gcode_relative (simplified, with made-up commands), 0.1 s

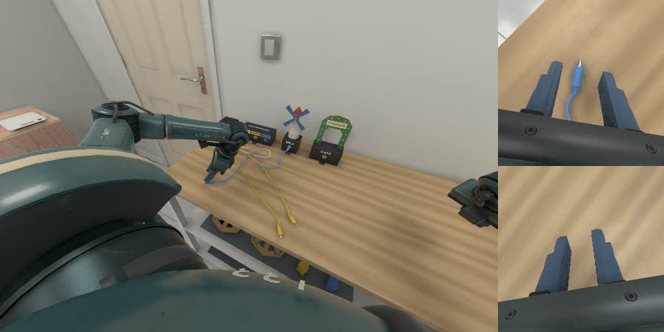R 634 -239 116, 52 -32 -80, -53 -85 -1, 24. L 336 456 51, -39 42 -82, 74 68 0, 40. Base. Head 40 42. Camera 93 54 495, 57 48 -67, 64 -77 0

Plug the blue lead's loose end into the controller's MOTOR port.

T2 G91 G1 X-0.2 Y0.1 Z-1.2
